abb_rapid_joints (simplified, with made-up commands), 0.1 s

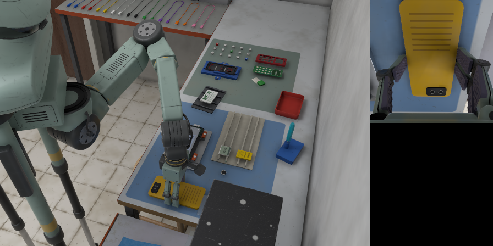R joints -48 108 88 142 77 77 -63, 496 -123 16, 0 0 -100, -50 -87 0, 79. Torso joints 605. Base. Camera 402 -781 926, 13 72 -69, 98 -19 -1
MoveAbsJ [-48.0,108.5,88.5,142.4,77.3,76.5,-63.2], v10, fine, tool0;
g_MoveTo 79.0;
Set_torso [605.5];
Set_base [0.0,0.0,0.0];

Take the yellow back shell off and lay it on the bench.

g_MoveTo 96.2;
Set_base [-0.2,0.1,0.0];
